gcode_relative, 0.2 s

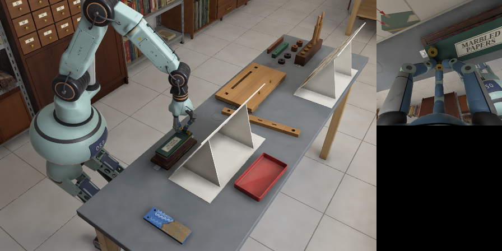R 404 66 74, 0 0 -100, -92 -39 0, 14, tips 0 -15 146, 13 7 146, -13 7 147. Base. Camera 812 -952 1004, -27 72 -64, 94 34 -1

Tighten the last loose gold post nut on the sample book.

G91 G1 X-0.7 Y0.1 Z4.4 A0.1 B0.1 C15.0 S17.4
M100 (thumb) 0.0 -4.9 0.3
M100 (index) 4.1 2.2 0.8
M100 (middle) -5.2 3.7 1.2
